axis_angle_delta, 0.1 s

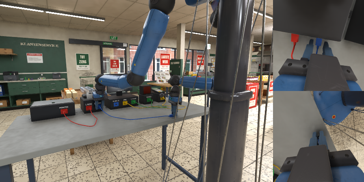R 242 -30 19, 0 0 -100, -96 28 0, 9. L 601 379 45, 34 0 -94, 0 -100 0, 32. Base. Camera -466 648 320, 87 -48 -15, -48 -87 -1

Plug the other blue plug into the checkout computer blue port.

right position: 0.1 0.1 1.3; rotation: -0.01 0.02 1.00 0.5; gripper: 0.0
left position: -0.9 0.1 1.2
base: 0.0 0.0 0.0
